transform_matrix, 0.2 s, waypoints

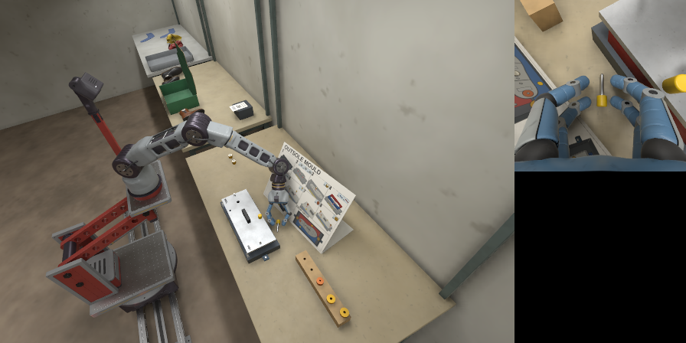R 813 -500 31, -32 -51 -80, -85 52 1, 30, tips 18 -23 146, 18 23 146, -18 23 147, -18 -23 146. Base. Camera 536 -1144 1035, 23 68 -69, 90 -41 -11
matrix: -0.413 -0.853 -0.318 0.813 -0.682 0.521 -0.513 -0.500 0.603 0.005 -0.797 0.031; gripper: 0.030; thumb: 0.018 -0.023 0.146; index: 0.018 0.023 0.146; middle: -0.018 0.023 0.147; ring: -0.018 -0.023 0.146
base: 0.000 0.000 0.000

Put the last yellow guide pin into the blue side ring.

matrix: -0.421 -0.849 -0.320 0.813 -0.684 0.528 -0.503 -0.500 0.596 0.007 -0.803 0.054; index: 0.018 0.022 0.146
